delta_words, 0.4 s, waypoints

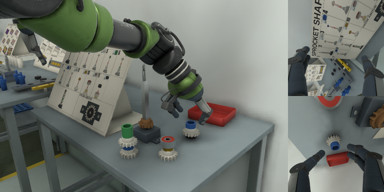R 114 272 632, 18 87 46, -78 -16 61, 56, tips 0 -37 145, 12 36 146, -12 36 146. L -322 87 880, 34 72 60, -35 69 -63, 126, tips 0 75 145, 12 -74 147, -12 -74 147. Base. Camera 350, -1 32 95, 100 4 0

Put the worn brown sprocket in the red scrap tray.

R left 77 up 15 near 44 tipnear 1 ccw 12 tipright 1 open 1t500500500i500501500m500500500 L up 1 near 1 B500500500
